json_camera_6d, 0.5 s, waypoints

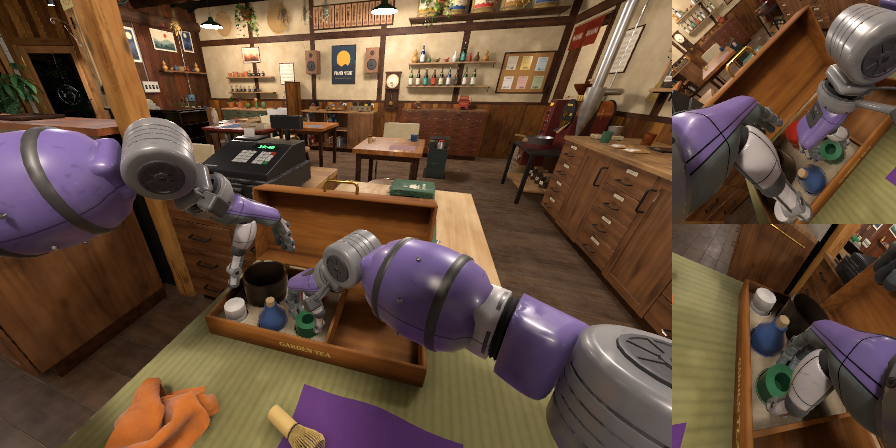R -60 192 527, 0 89 46, -71 -33 62, 43, tips 15 16 124, 24 73 126, 6 74 125, -10 42 56. L -123 65 445, 0 89 46, -55 38 -74, 96, tips 15 15 122, 21 -109 123, 4 -109 124, -13 -109 120. Base. Head 29 28. Camera 467, 0 -89 -46
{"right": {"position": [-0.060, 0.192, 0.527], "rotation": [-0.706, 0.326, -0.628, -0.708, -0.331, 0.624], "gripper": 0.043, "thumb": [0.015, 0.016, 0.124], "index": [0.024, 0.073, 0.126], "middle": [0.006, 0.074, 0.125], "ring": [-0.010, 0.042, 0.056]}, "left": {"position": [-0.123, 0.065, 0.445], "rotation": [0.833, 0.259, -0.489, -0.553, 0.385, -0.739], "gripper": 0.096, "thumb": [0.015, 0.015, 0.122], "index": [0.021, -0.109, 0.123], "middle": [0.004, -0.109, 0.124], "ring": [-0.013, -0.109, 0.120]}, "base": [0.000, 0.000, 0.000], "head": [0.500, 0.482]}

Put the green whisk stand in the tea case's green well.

{"right": {"position": [-0.060, 0.204, 0.532], "rotation": [-0.707, 0.326, -0.628, -0.707, -0.331, 0.624], "gripper": 0.028, "thumb": [0.016, 0.031, 0.122], "index": [0.023, 0.065, 0.124], "middle": [0.006, 0.067, 0.123], "ring": [-0.010, 0.042, 0.056]}, "left": {"position": [-0.123, 0.064, 0.445], "rotation": [0.833, 0.259, -0.489, -0.553, 0.385, -0.739], "gripper": 0.096, "thumb": [0.015, 0.016, 0.122], "index": [0.021, -0.109, 0.123], "middle": [0.004, -0.108, 0.124], "ring": [-0.013, -0.110, 0.120]}, "base": [0.000, 0.000, 0.000], "head": [0.500, 0.482]}
